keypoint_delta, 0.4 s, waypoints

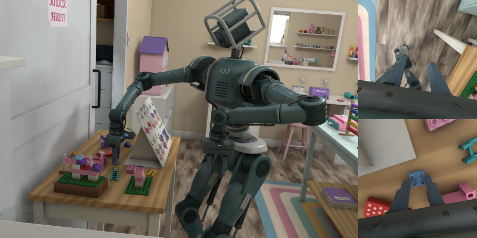R -258 610 1580, 0 100 0, -16 0 -99, 30. L 174 486 1196, 1 100 0, -100 1 6, 42. Base. Camera 638, 2 24 97, 100 -8 0

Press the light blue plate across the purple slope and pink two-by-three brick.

R501509499499501499499501499 L500500501500500499500500499 B500500500
